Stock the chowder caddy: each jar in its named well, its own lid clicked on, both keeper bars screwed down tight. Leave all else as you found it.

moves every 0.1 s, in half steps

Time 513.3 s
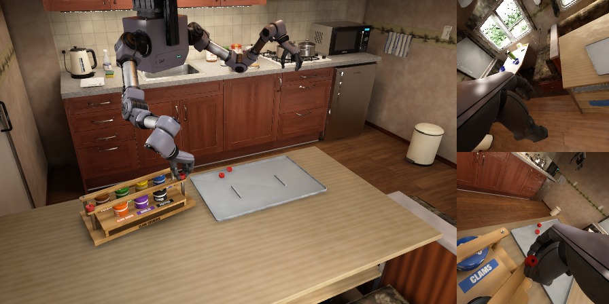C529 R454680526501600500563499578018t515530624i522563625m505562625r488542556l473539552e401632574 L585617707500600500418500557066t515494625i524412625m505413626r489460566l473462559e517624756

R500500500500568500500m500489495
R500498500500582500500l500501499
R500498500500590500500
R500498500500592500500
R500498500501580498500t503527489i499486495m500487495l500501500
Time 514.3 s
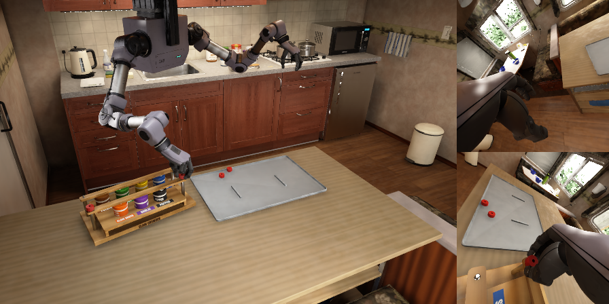C529 R454680527501600499599499489018t514530624i522563625m505563625r488543556l472541551e373643584 L585617707500600500418500557066t515494625i524412625m505413626r489460566l473462559e517624756

Rt504524491i499488496m500488495
Rt504527490i499486495m500486494
R499498497499508502500t504529488i499485494m500485493
R499500497499542502500t505530487i499484494m500484493
R499500497500574500500t505531487
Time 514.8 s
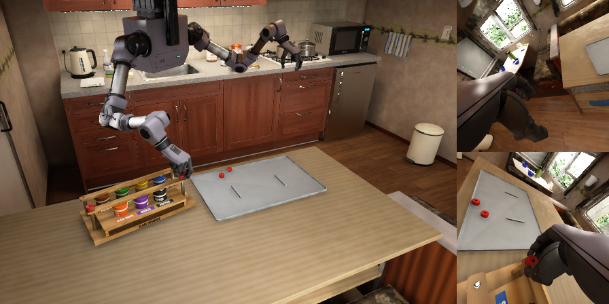C529 R455680527500600499596499471017t515530624i522562625m505563625r488543556l472541551e373644586 L585617707500600500418500557066t515494625i524412625m505413626r489460566l473462559e517624756

R499498497500562500500
hold
R497498496499506502500
hold
hold
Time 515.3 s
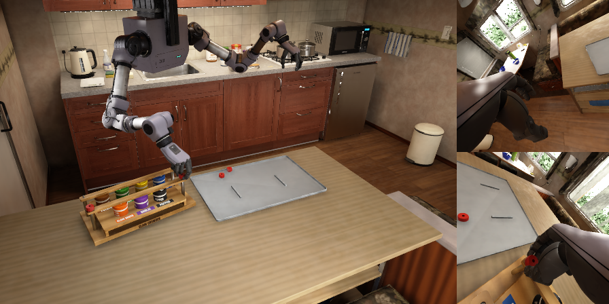C529 R455680527500600499588499452017t514530624i522562625m505563625r488543556l472541551e374648591 L585617707500600500418500557066t515494625i524412625m505413626r489460566l473462559e517624756

R497500496499542502500
R497500496499576502500
R498498499500562500500
R498498499500526500500
hold
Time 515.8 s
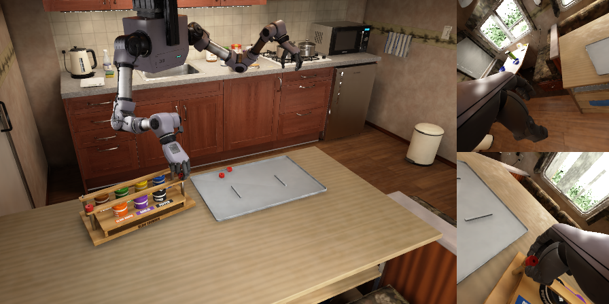C529 R455680527500600499564499423017t513531623i522562625m505564626r488543556l472541551e380653598 L585617707500600500418500557066t515494625i524412625m505413626r489460566l473462559e517624756

Rm500483492
R498500499499500502500
hold
hold
R498500499500542500500
R498500499500578500500
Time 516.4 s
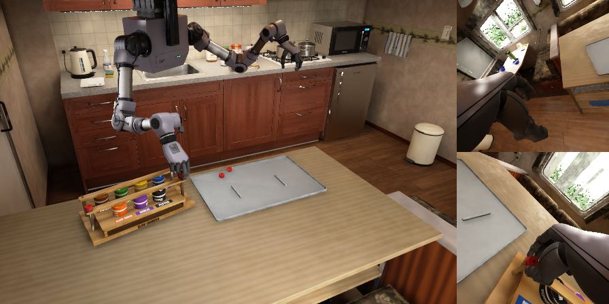C529 R455680526500600499557499418017t513531624i522561625m505564625r488543556l472541551e383654600 L585617707500600500418500557066t515494625i524412625m505413626r489460566l473462559e517624756

R499498502500564500500t508530487i499486495
Rm500481491
R497500501501506503500
hold
hold
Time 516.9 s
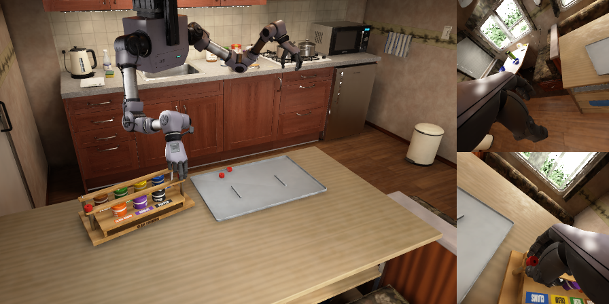C529 R455680527499600499531499405016t512531623i522560625m505565626r488543556l472541551e391656604 L585617707500600500418500557066t515494625i524412625m505413626r489460566l473462559e517624756

R498500499500542500500t510530487i499488496
R498500499500578500500
R499498502500564500500
hold
hold
